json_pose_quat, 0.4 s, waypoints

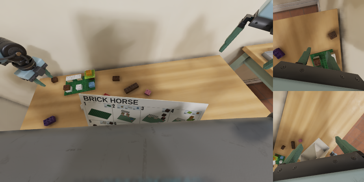R 400 -339 352, 0 0 -100, -65 -76 0, 110. L 530 487 107, 5 14 -99, 96 -29 1, 51. Base. Head -3 60. Camera 182 -3 549, 50 -3 -87, -5 -100 0
{"right": {"position": [0.400, -0.339, 0.352], "rotation": [0.001, -0.939, 0.344, -0.002], "gripper": 0.110}, "left": {"position": [0.530, 0.487, 0.107], "rotation": [0.041, -0.799, -0.596, -0.062], "gripper": 0.051}, "base": [0.000, 0.000, 0.000], "head": [-0.052, 1.052]}

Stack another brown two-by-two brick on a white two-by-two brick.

{"right": {"position": [0.400, -0.340, 0.352]}, "left": {"position": [0.567, 0.514, 0.093], "rotation": [0.042, -0.907, -0.406, -0.106]}}
